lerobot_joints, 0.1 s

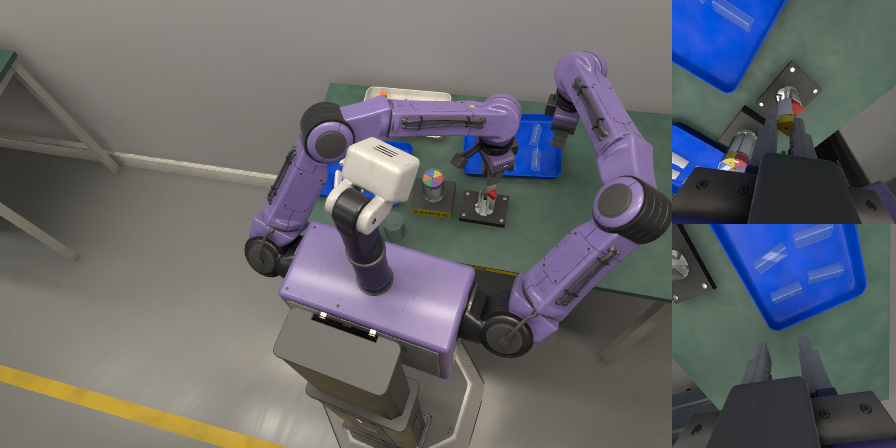R joints 141 30 34 84 -16 -92 -35, 559 -246 151, 0 0 -100, 100 -3 0, 34. L joints 143 -14 55 77 2 -85 34, 415 -126 148, -1 0 -100, -78 -62 1, 18. Torso joints 592. Base. Camera -252 -227 1257, 35 31 -88, 37 -91 -17
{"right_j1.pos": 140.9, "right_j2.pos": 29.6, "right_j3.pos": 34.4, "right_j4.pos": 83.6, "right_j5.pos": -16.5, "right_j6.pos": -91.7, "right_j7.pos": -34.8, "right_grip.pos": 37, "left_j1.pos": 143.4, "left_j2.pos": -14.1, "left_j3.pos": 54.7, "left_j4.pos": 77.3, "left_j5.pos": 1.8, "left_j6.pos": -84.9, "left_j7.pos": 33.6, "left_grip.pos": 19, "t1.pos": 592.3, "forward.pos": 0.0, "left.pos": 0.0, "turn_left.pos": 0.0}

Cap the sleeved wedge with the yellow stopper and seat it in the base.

{"right_j1.pos": 140.9, "right_j2.pos": 29.6, "right_j3.pos": 34.4, "right_j4.pos": 83.5, "right_j5.pos": -16.4, "right_j6.pos": -91.8, "right_j7.pos": -34.8, "right_grip.pos": 37, "left_j1.pos": 141.2, "left_j2.pos": -14.7, "left_j3.pos": 53.8, "left_j4.pos": 79.6, "left_j5.pos": -1.7, "left_j6.pos": -79.9, "left_j7.pos": 32.8, "left_grip.pos": 10, "t1.pos": 592.0, "forward.pos": 0.0, "left.pos": 0.0, "turn_left.pos": 0.0}
